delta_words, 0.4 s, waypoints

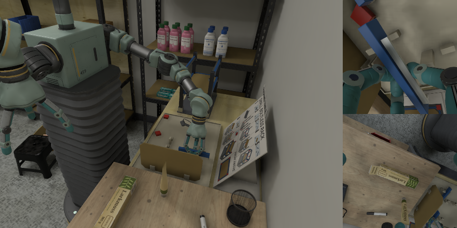R -344 364 444, 0 100 0, 39 0 92, 142, tips 0 -82 147, 71 41 147, -71 41 147. L 122 707 719, -8 96 -28, 28 29 91, 9, tips 0 17 145, 7 -8 142, -6 -8 142. Base. Camera 781, 2 57 82, 100 -3 0

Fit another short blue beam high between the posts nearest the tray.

R away 1 tipaway 0t500500500m500500500 L right 13 up 72 away 87 cw 3 close 9t500483492i486512489m514513489 B500500500
